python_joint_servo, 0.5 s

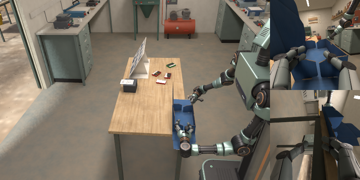R joints -3 33 43 129 -92 -131, 366 -339 744, 43 90 -6, 3 6 100, 36, tips 0 -27 145, 12 26 147, -12 26 146. L joints 8 4 77 94 -93 -15, 450 32 883, -3 -100 1, -99 3 -17, 47, tips 0 32 145, 12 -34 147, -12 -32 146. Torso joints 702. Base. Camera 624 1211 1955, 11 -82 -56, -99 -10 -4
right.servo_j([-0.055, 0.576, 0.748, 2.248, -1.612, -2.286])
right.gripper.move(0.036)
right.move_thumb(0.000, -0.027, 0.145)
right.move_index(0.012, 0.026, 0.147)
right.move_middle(-0.012, 0.026, 0.146)
left.servo_j([0.144, 0.068, 1.336, 1.642, -1.616, -0.259])
left.gripper.move(0.047)
left.move_thumb(0.000, 0.032, 0.145)
left.move_index(0.012, -0.034, 0.147)
left.move_middle(-0.012, -0.032, 0.146)
torso.move(0.702)
base.move(0.000, 0.000, 0.000)

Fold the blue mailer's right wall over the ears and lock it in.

right.servo_j([-0.039, 0.574, 0.741, 2.240, -1.609, -2.278])
right.gripper.move(0.037)
right.move_middle(-0.012, 0.026, 0.147)
left.servo_j([0.147, 0.070, 1.311, 1.637, -1.617, -0.267])
left.gripper.move(0.052)
left.move_thumb(0.000, 0.034, 0.146)
left.move_middle(-0.012, -0.034, 0.147)
